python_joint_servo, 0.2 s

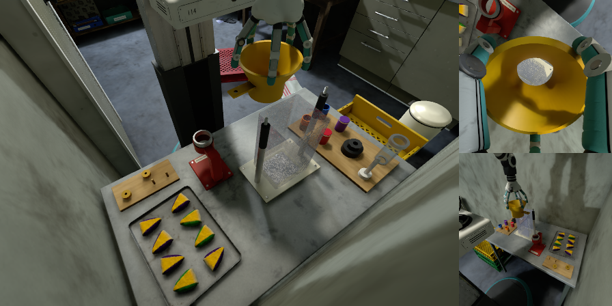R joints -1 7 127 0 46 -69, 456 7 381, -1 0 -100, 34 94 0, 151, tips 0 -88 147, 80 -27 147, 49 65 148, -48 65 148, -80 -27 147. Torso joints 878. Camera 817 -334 673, -50 30 -81, 54 84 -3
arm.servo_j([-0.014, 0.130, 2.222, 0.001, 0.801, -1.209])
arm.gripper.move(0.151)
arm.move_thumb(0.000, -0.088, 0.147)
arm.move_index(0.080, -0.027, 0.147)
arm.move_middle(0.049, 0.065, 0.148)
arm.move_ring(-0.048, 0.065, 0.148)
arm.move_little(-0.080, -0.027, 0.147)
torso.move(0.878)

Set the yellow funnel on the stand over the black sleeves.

arm.servo_j([-0.024, 0.212, 2.069, 0.004, 0.861, -1.194])
arm.gripper.move(0.136)
arm.move_thumb(0.000, -0.072, 0.151)
arm.move_index(0.048, -0.019, 0.151)
arm.move_middle(0.033, 0.043, 0.151)
arm.move_ring(-0.033, 0.044, 0.152)
arm.move_little(-0.049, -0.017, 0.151)
